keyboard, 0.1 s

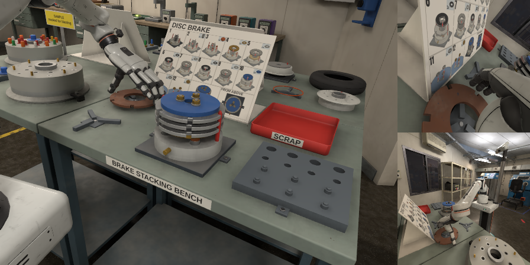R -203 369 958, 2 100 -1, 93 -2 -37, 136, tips 22 -40 161, 30 172 160, 6 173 161, -18 172 157, -40 166 132. Base. Camera 1264, 3 46 89, 100 -7 0

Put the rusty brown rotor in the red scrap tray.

> f1 thumb 0 -7 -3 index 0 3 -1 middle 0 2 1
